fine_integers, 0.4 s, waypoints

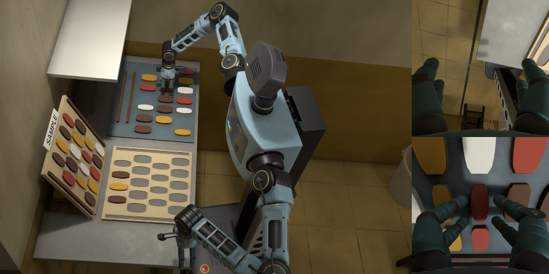R 247 -576 44, 0 0 -100, 21 98 0, 35, tips 19 -25 131, 19 26 131, -19 25 131, -19 -26 132. L 322 270 171, 0 0 -100, 0 -100 0, 112, tips 19 66 131, 19 -66 131, -19 -66 131, -19 66 131. Base. Camera 524 830 1628, -20 -55 -81, -97 20 11
24679,-57584,4377,3374,31220,18,3456,1869,-2509,13080,1857,2567,13140,-1857,2529,13136,-1857,-2596,13158,32210,27026,17143,-31411,-15,-48,11170,1857,6608,13105,1857,-6614,13101,-1857,-6614,13102,-1857,6611,13102,0,0,0

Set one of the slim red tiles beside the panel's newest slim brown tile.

24722,-57669,2544,3374,31221,26,3459,1869,-2513,13077,1857,2518,13134,-1857,2458,13131,-1857,-2544,13152,32189,27017,17154,-31414,-14,-55,11170,1857,6612,13103,1857,-6616,13100,-1857,-6616,13100,-1857,6616,13100,-8,-18,-1
